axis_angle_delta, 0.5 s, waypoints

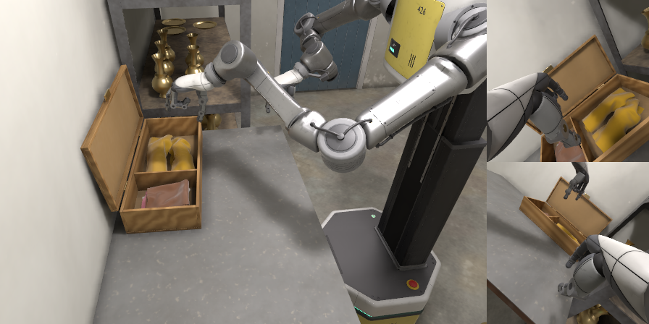R 464 -151 128, 24 5 -97, 95 20 24, 22, tips 14 24 134, 16 77 136, 7 47 80, -11 43 72. L 775 31 244, 26 -6 -96, -94 19 -27, 52, tips 11 -2 134, 17 -94 135, 6 -47 81, -11 -43 72. Base. Camera 710 924 742, -9 -78 -61, -99 12 0

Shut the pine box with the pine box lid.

right position: 0.0 0.0 0.0; rotation: 0.33 0.93 -0.12 0.5; thumb: 0.0 -0.1 0.0; index: 0.0 0.0 0.0; middle: 0.0 0.0 0.0; ring: 0.0 0.0 0.0
left position: 3.3 -0.3 3.0; rotation: -0.12 -0.98 0.15 7.2; gripper: 2.5; thumb: 0.4 -2.0 0.0; index: 0.0 1.7 0.0; middle: 0.0 0.0 0.0; ring: 0.0 0.0 0.0
base: 0.0 0.0 0.0
